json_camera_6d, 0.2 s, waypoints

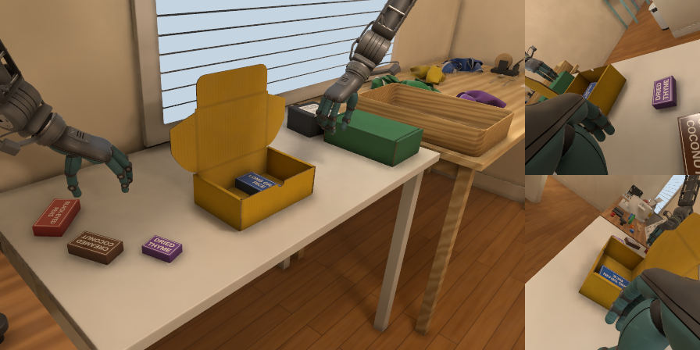R 195 -125 1140, -10 90 42, -76 21 -61, 29, tips 15 25 124, 21 69 125, 4 69 125, -13 69 122. L -324 27 877, 1 79 62, -98 13 -15, 77, tips 15 -1 124, 21 -93 125, 4 -93 126, -13 -93 122. Base. Camera 1271, 4 -89 -46
{"right": {"position": [0.195, -0.125, 1.140], "rotation": [0.641, 0.383, -0.665, -0.761, 0.207, -0.615], "gripper": 0.029, "thumb": [0.015, 0.025, 0.124], "index": [0.021, 0.069, 0.125], "middle": [0.004, 0.069, 0.125], "ring": [-0.013, 0.069, 0.122]}, "left": {"position": [-0.324, 0.027, 0.877], "rotation": [0.202, 0.601, -0.773, -0.979, 0.132, -0.153], "gripper": 0.077, "thumb": [0.015, -0.001, 0.124], "index": [0.021, -0.093, 0.125], "middle": [0.004, -0.093, 0.126], "ring": [-0.013, -0.093, 0.122]}, "base": [0.000, 0.000, 0.000]}

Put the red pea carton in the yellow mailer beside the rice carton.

{"right": {"position": [0.195, -0.125, 1.140], "rotation": [0.641, 0.383, -0.665, -0.761, 0.207, -0.615], "gripper": 0.029, "thumb": [0.015, 0.024, 0.124], "index": [0.021, 0.069, 0.125], "middle": [0.004, 0.069, 0.125], "ring": [-0.012, 0.070, 0.122]}, "left": {"position": [-0.374, 0.026, 0.888], "rotation": [0.122, 0.576, -0.809, -0.992, 0.060, -0.107], "gripper": 0.078, "thumb": [0.015, 0.000, 0.124], "index": [0.021, -0.093, 0.125], "middle": [0.004, -0.093, 0.126], "ring": [-0.013, -0.094, 0.122]}, "base": [0.000, 0.000, 0.000]}
